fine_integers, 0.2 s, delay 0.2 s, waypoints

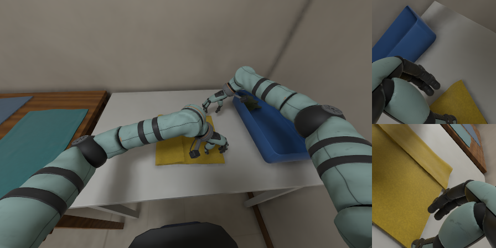R 635 -193 63, -1 4 -100, 8 100 4, 40, tips 12 13 105, 18 66 105, 3 66 105. L 407 -149 68, -1 -2 -100, -6 100 -2, 40, tips 13 -13 105, 17 -66 105, 4 -65 105. Base. Head -6 37. Camera 187 -10 495, 65 -8 -76, -10 -100 2
63478,-19289,6318,-1316,-31261,-674,4021,1240,1291,10468,1771,6590,10515,322,6554,10504,40700,-14866,6832,864,-31324,303,3994,1300,-1299,10471,1730,-6564,10543,365,-6541,10504,0,0,0,-988,6497

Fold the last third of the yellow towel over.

63512,-18692,5327,-1368,-31333,-605,4051,1252,1298,10470,1818,6722,10485,388,6645,10560,40675,-17386,5969,871,-31343,383,3987,1294,-1309,10472,1728,-6559,10546,399,-6555,10477,13,62,1,-982,6496
